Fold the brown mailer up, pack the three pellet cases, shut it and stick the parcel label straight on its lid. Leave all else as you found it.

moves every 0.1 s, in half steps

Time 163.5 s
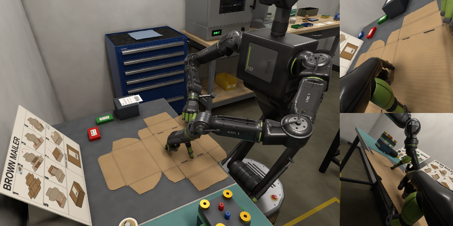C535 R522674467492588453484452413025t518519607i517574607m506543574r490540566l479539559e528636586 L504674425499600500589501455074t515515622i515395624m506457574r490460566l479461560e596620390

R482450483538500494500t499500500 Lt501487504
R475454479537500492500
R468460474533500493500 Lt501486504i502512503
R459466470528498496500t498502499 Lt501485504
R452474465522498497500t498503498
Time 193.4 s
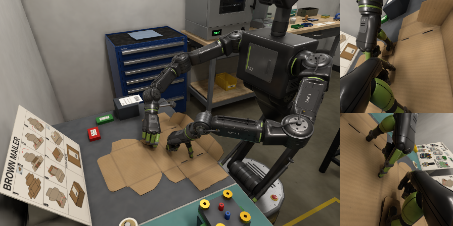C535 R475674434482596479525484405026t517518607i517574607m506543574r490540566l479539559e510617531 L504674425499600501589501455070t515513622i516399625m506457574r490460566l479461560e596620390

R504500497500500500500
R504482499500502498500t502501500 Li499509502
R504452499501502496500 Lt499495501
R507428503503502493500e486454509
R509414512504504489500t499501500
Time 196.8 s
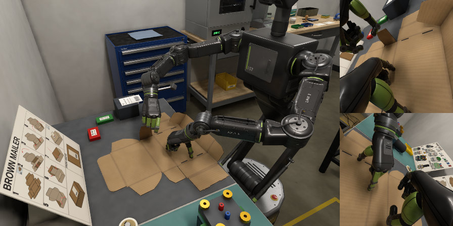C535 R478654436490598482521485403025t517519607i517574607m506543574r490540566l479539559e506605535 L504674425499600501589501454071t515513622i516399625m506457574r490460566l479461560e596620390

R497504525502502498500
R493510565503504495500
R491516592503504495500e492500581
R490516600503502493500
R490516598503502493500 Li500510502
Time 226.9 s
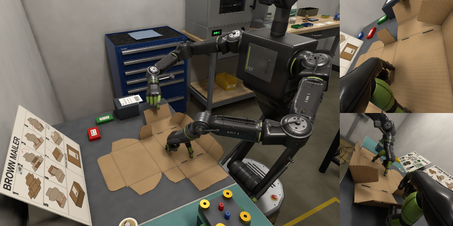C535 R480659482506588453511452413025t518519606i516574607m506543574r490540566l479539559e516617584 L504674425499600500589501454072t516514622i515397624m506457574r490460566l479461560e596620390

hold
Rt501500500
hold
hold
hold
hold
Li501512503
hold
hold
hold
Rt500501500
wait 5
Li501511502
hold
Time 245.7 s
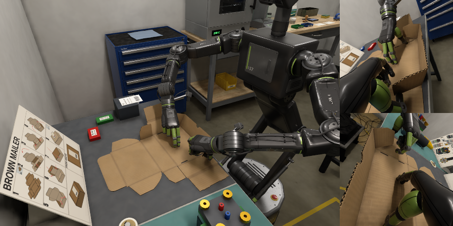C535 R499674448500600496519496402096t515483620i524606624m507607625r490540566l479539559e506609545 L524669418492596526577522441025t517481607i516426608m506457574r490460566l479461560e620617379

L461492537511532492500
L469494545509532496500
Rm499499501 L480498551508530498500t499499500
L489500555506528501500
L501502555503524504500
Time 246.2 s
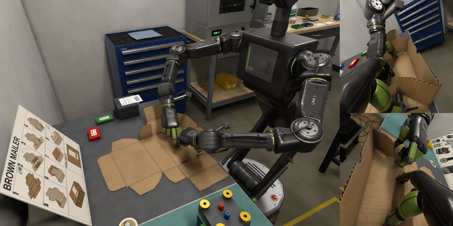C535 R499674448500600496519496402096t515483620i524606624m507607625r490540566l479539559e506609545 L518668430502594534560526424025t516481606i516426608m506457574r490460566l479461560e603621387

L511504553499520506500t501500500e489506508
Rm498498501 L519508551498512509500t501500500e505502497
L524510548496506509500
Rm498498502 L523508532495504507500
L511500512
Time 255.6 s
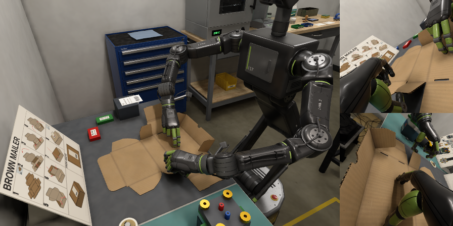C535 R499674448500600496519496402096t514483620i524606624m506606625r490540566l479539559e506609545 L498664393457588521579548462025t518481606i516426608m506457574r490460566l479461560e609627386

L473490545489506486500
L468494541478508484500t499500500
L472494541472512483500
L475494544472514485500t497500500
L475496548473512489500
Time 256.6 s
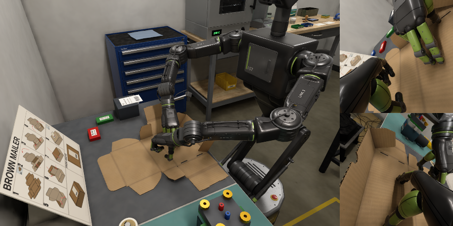C535 R499674448500600496519496402096t515484620i524606624m506607625r490540566l479539559e506609545 L485669415473596494573517434024t516480606i516426608m506457574r490460566l479461560e588616394

L488536523498504498500
L493526514
L498512509
Rm499495502 L499492504500500500500
L501468504502500498500
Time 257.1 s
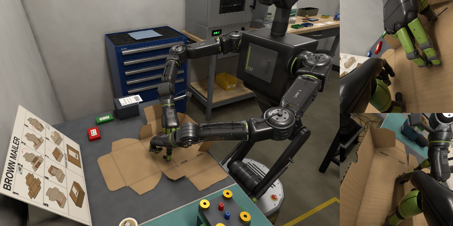C535 R499674448500600496519496402096t515484620i524606624m506607625r490540566l479539559e506609545 L483673418473596494573516433024t516480606i516426608m506457574r490460566l479461560e585617397

L503442505504500497500
L511422504507498494500
L520410500510496490500
L522424499510496490500e508452480
Rm499494502 L512460499e504472491
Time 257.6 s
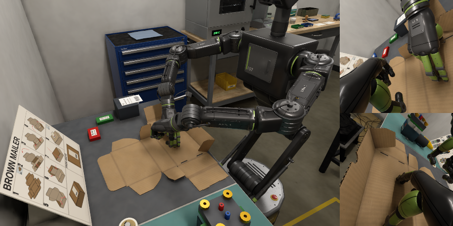C535 R499674448500600496519496402096t515484620i524606624m506607625r490540566l479539559e506609545 L487654419480598499575515436024t516480606i516426608m506457574r490460566l479461560e587607392

L504490501502498498500
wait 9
Rt499501500
L500498500
hold
Rm499494502
hold
hold
hold
hold
hold
hold
hold
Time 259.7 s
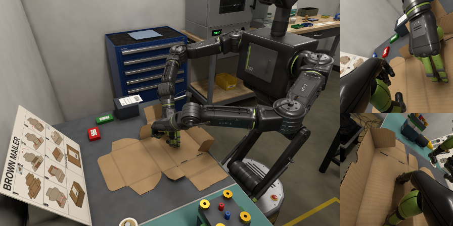C535 R499674448500600496519496402096t515484620i524606624m506607625r490540566l479539559e506609545 L487654419480598500576515436024t516480606i516426608m506457574r490460566l479461560e587606392

hold
L511506465504486499500
L522514428507470496500
Rm499493502 L527516413509464496500
L526516417507464496500
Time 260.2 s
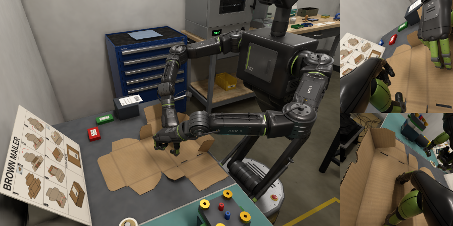C535 R499674448500600496519496402096t514484620i524606624m506606625r490540566l479539559e506609545 L491657405483598501588516454024t516480606i516426608m506457574r490460566l479461560e593607388

Rt500500501 L526516417507464496500
L524516417507464496500e531496481
L522520422507464496500e523494485
Rt500501500 L521526432507466496500
L513542456504478497500
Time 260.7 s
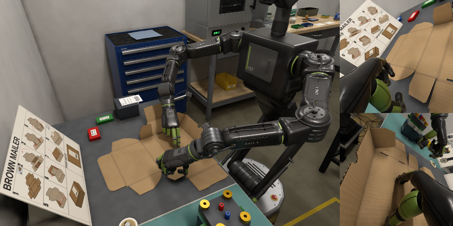C535 R499674448500600496519496402096t514483620i524606624m506606625r490540566l479539559e506609545 L497663384486599503598515486024t516480606i516426608m506457574r490460566l479461560e601607383

L506558480
L500560498
L495552507
L493534514
L492518518
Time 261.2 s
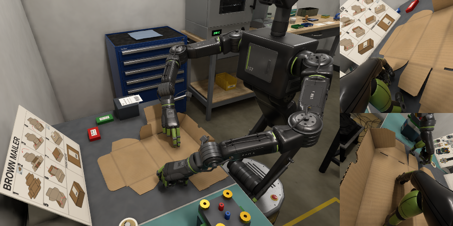C535 R499674448500600496519496402096t515483620i524606624m506606625r490540566l479539559e506609545 L496676385486599502598514487024t516480606i516426608m506457574r490460566l479461560e600614386

Rm500494502 L490506520
L488500521
L488496519500502502500
L492494518501502506500
L496486511504504518500
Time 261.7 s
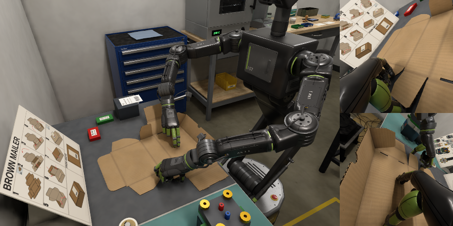C535 R499674448500600496519496402096t515484620i524606624m507606625r490540566l479539559e506609545 L494676390483598503597518486025t516481606i516426608m506457574r490460566l479461560e598615387

Rm499494502 L501478504504508530500
L505474505505512534500
L506472511506518529500
L504470518506524521500
L503470524503530514500
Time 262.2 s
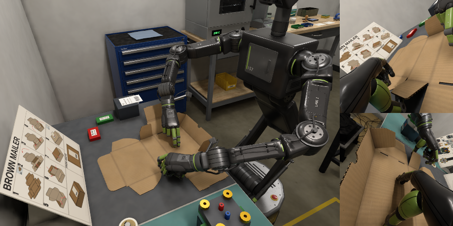C535 R499674448500600496519496402096t515484620i524606624m506606625r490540566l479539559e506609545 L494669393460591513586542472025t516481607i516426608m506457574r490460566l479461560e606623386

L499470535495532503500t501500500
L494472542486530493500e470472502
L485478546479524486500
L479486547474518485500
L476494550471514488500
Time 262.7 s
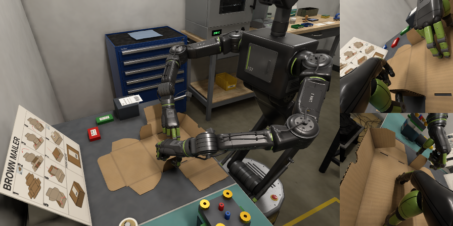C535 R499674448500600496519496402096t515483620i524606624m506606625r490540566l479539559e506609545 L491664404470595506580528447025t516481607i516426608m506457574r490460566l479461560e598618388

L474502552472514494500
L476512552479516498500t501500499
L479522547484516499500
L482532541489512498500
L485538534495508497500t501500500
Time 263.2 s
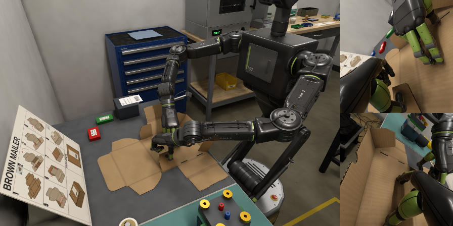C535 R499674448500600496519496402096t515484620i524606624m506606625r490540566l479539559e506609545 L485670416473596494573517433025t517481606i516426608m506457574r490460566l479461560e588616394

L488536523498506498500
L491526514e485508517
Rm499494502 L497510507500500500500
L501490504
L503458505502498498500
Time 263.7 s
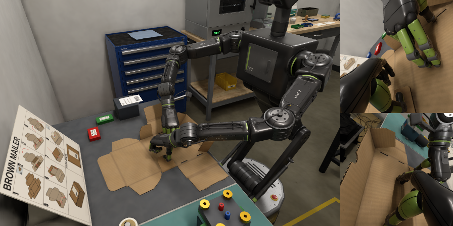C535 R499674448500600496519496402096t515484620i524606624m506606625r490540566l479539559e506609545 L484672419473596494572516432025t518481606i516426608m506457574r490460566l479461560e585618398

L505428505503498495500
L515408503509496492500t499500500
L523408501512494489500
L518440498509496492500
hold
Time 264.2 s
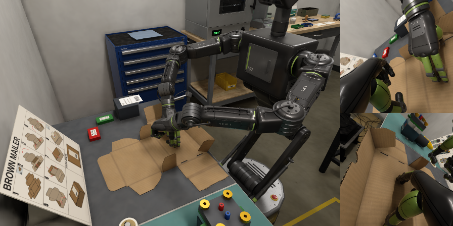C535 R499674448500600496519496402096t515484620i524606624m506607625r490540566l479539559e506609545 L487654419480598500575515435025t517481606i516426608m506457574r490460566l479461560e587608392

hold
hold
L500498502
hold
hold
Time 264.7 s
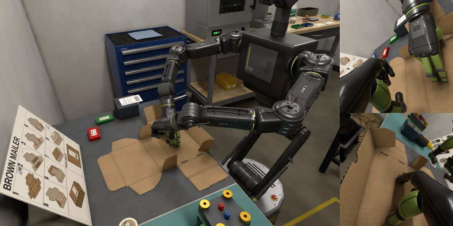C535 R499674448500600496519496402096t515484620i524606624m506607625r490540566l479539559e506609545 L487654419480598500575515435025t517481606i516426608m506457574r490460566l479461560e587608393

L502498500502498500500i500499500e498490498
Rt501500500 L503498495507486496500t499501501e503492495
L504494489513474493500t499502501i500498500
L506496489516468490500
L508494488517466492500t500502500i500498500
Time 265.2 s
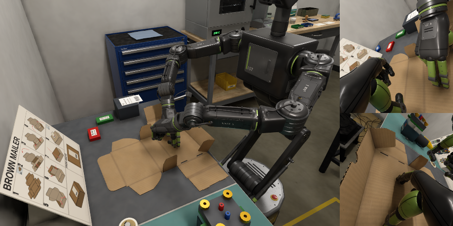C535 R499674448500600496519496402096t515484620i524606624m506606625r490540566l479539559e506609545 L488653418485599506587516453028t516483607i516424608m506457574r490460566l479461560e589606391

L508494488517466492500
L506496489516466490500t500502500i500498500
L506494489516466490500e509486492
L506494489517468492500t499502501i499498501e508480490
L506496489517468492500e509486492
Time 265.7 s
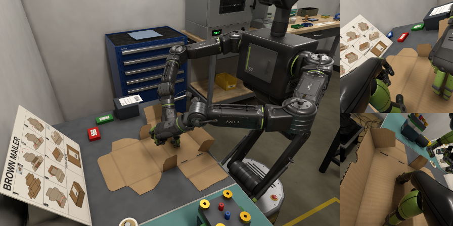C535 R499674448500600495519495402096t515483620i524606624m506606625r490540566l479539559e506610545 L490652415489598517598513484031t516485607i516421608m506457574r490460566l479461560e592603388

Rt500501500 L508496490516466490500t499502502i499498502
L508494488516466490500
L508496488517468492500t500502503i500498503
Rt500500501 L508496488517468492500i500499502
L508496488516466490500t500502503i500499503
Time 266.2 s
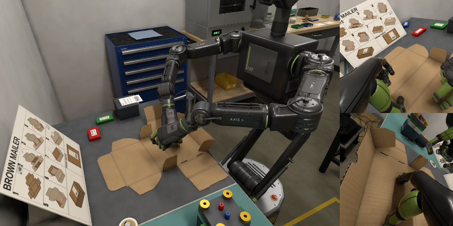C535 R499674448500600496519496402096t515484620i524606624m506606625r490540566l479539559e506609545 L492651412490595529598505517035t515488611i515418612m506457574r490460566l479461560e595600386

L506496489516466490500
Rt500501500 L506494489516468490500t500502503i500498503
L508494490517468492500i500499502
L508496490517466492500t500502503i500498503e502490498
L508496490516466490500e502486498
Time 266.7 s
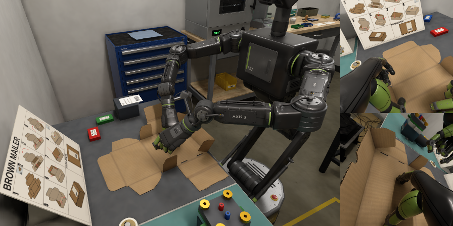C535 R499674448500600496519496402096t515484620i524606624m506607625r490540566l479539559e506609545 L494650409487591540588492547039t515490615i515416616m506457574r490460566l479461560e596599385

Re500500490 L508496488514470491500
L507500494509482494500
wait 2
L500498500500500500500
hold
Lt500505502i500493501m500499505r500500501
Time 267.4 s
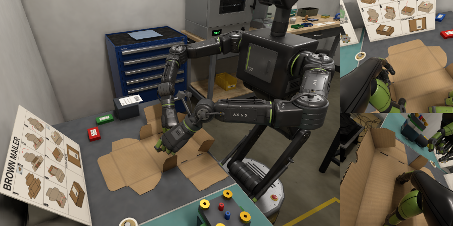C535 R499674448500600496519496402096t515484620i524606624m506606625r490540566l479539559e506609545 L494650408485589544582486556040t515491616i515415617m506457574r490460566l479461560e597596385

Lt501519504i501479499m499488524r499498514l500501506
Lt501535499i504466496m498454540r497476541l499495528
Lt500537490i506464490m498423529r496434545l494461544
Lt499527487i505475491m499425509r497415523l491421523
Lm500454493r500439501l491421496
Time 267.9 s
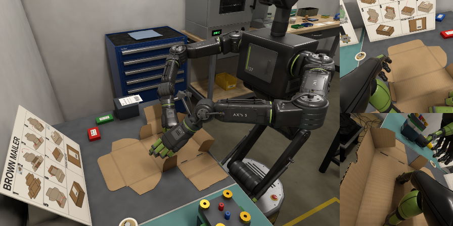C535 R499674448500600496519496402096t515484620i524606624m506606625r490540566l479539559e506609545 L494650408485589544582486556096t514528613i520374609m503386615r486402616l474424605e597596385

Lr502474492l495451479
Lt501502497i500499499r501488493
L500504502502500498500t500497503i500507505m500505504r500499501l502501501
L500524500510498488500t500496504
L500546500515496476500t500492507i500506505m500510508r500506505
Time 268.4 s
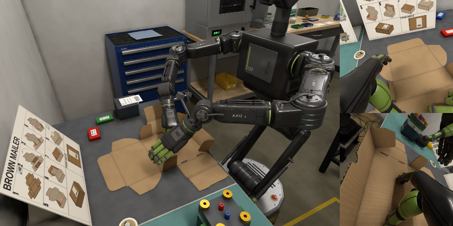C535 R499674448500600496519496402096t515484620i524606624m506607625r490540566l479539559e506609545 L495652408489588546581481556096t515534609i521375611m504374612r487375609l471379588e595597385

L503548504517498476500t500495504i500505504m500505504r500503503l501504504
L508540509512498481500i500504504m500505504r500503503l501504504
L521522512505498493500t500498501i500504503r500503503
L532504518495500505500t500498501
L539490520487500517500t500498502l500501501
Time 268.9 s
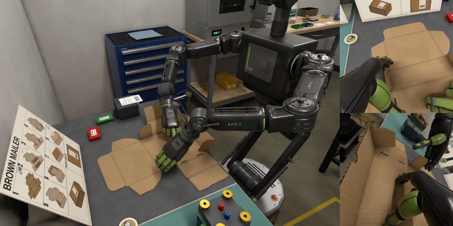C535 R499674448500600495519496402096t515484620i524606624m506607625r490540566l479539559e506609545 L499660411498585552577468555096t515528613i521381616m504381617r487380614l472383593e594601386

L542482526484500522500
L543482528486502521500t500501499i500501500
L543486528489502517500t500499500i500503502m500502501
L543490530494502511500i500502501m500502501r501501500
L543496530495500507500t500501499i500498498m499499499r501499499l500498498
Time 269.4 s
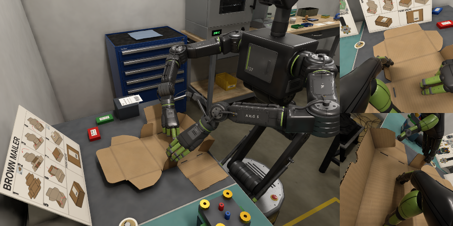C535 R499674448500600496519496402096t515484620i524606624m506606625r490540566l479539559e506609545 L510657417483589542581488557096t515526615i521384618m505381618r487379613l472384593e607599379

L543500528t500503498i500495496m499497497r501498498l500497497e525500491
L540504526t500505497i500493495m500494496r500496497l499496496e523496491
L538508527502502498500m500496497
L538510527t500503497i500496497m500496497r500496497l499497497
L538512525503502495500t500502498
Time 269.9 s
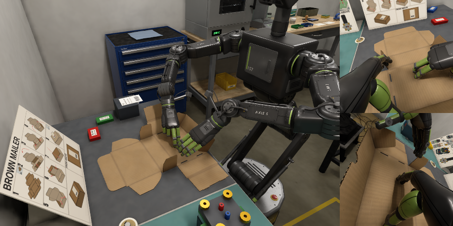C535 R499674448500600496519496402096t515484620i524606624m506606625r490540566l479539559e506609545 L521658424482589542581489557096t515531612i521376612m504376613r487375610l471380589e613600377

L535518521503500495500t500501500i500499500m500499500r500499499l500499499
L521526514495500505500t500499501
L509532506487500517500t500497503i500503503m500503503r500503502l501502503
L500522502488500513500t500497502i500503502m500502501
L498506498t500492505i500505503m500504501r500505504l501504504
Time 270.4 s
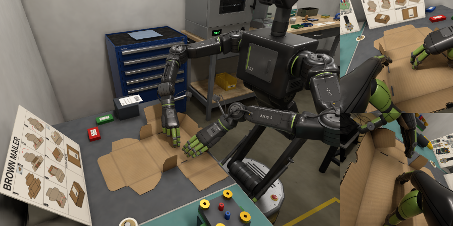C535 R499674448500600496519496402096t515484620i524606624m506606625r490540566l479539559e506609545 L526665427477590538582496557096t515530612i521376613m504376614r487375610l471380590e616606377

L495498497497500496500t500497502m500502501r500507505l501505505
L495500497497500495500t500495503i500503502m500502501
L493500497497500495500i500502501l500503503
L493500497497500495500t499495503i500502501m500502501r500502502l500502502
L495498497497500496500i500502501
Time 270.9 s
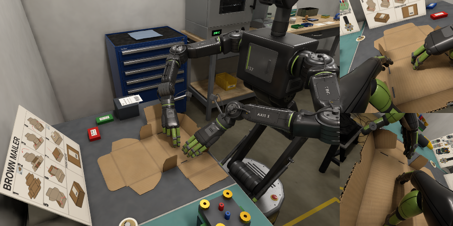C535 R499674448500600496519496402096t515484620i524606624m506607625r490540566l479539559e506609545 L525665426481592535582495557096t517528614i521382616m504379616r487383615l472386595e614604378

L495498497497500496500
Rm500493502 L495500497497500495500t499497501
L493500497497500495500
L493500497497500495500t499495502i500502502m500502502r500503501l500502502
L495500497497500495500t498495502i500503502m500503502l500503502
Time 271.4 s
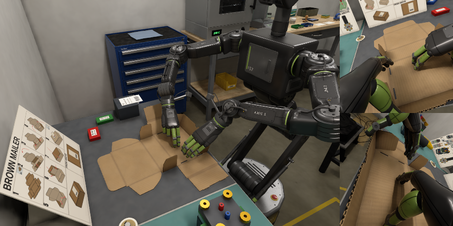C535 R499674448500600496519496402096t515484620i524606624m506606625r490540566l479539559e506609545 L524664425486593533582492557096t517525615i521383617m504381617r487384617l472387596e611602378

L495500497497500495500t498494503i500504502m500504502r500503502l500503502e488488502
L495500497497500496500t499493503i500505502m500504502r500503502l500502502
L495498497497500496500t499492504i500504502m500503502
L495498497497500495500t499491504i500504502m500503502l500502501
L496498499497500495500t499490503i500504502m500503501r500502501l500502501
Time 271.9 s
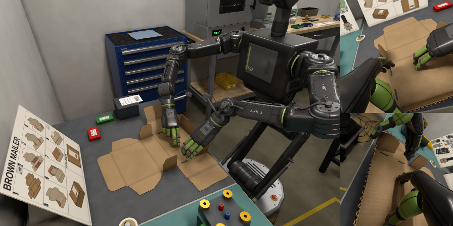C535 R499674448500600496519496402096t515484620i524606624m506606625r490540566l479539559e506609545 L523664424491594531581489557096t516518619i521390620m504386620r487389619l472391599e608600379

Rt501500501 L496498499497500495500t500490503i500505502m500504501r500502501l500502501
L498500498494500493500t500490503i500505502m500504502r500503502l500502502
L498502500494500489500t500491503i500504502m500503502
L497506505491502488500t500491502i500504502m500503502r500502501l500502502
L497510505491504486500t500490502i500505502m500504502r500503501l500502502
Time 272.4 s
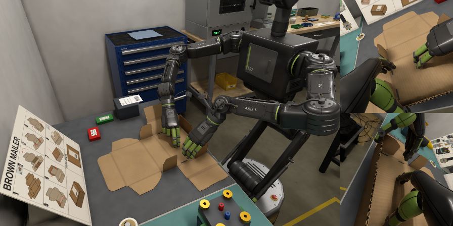C535 R499674448500600496519496402096t515483620i524606624m506606625r490540566l479539559e506609545 L522665424499596526580485558096t515508622i520396623m504391622r488392621l472394601e603598381

L499512504490504482500t500484503i500510504m500508503r500507500l500505503
L497516505489502478500t500484504i500509504m500508503
L496520503490502480500t501482504i500509503m500508502r500506500l500504502
L498524500494502483500t502481504i500507501m500505501
L498528498497502486500t503479504i500505501
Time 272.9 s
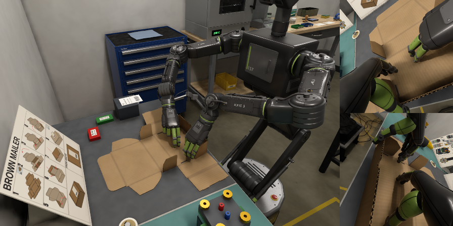C535 R499674448500600496519496402096t514483620i524606624m506607625r490540566l479539559e506609545 L523667425517597519579475556086t512506624i520409628m504402626r488400622l472401605e595597386

L498528498498500488500t503477503i500503500m500502500
L495524495t503503500i501486497m500494499r500495500l500497498
Lt504503500
Rm502492503 L494518493t505503500
Rt502501500m502492502 L497516496500500500500t504496502i500498500m499500500r500503500l500498499
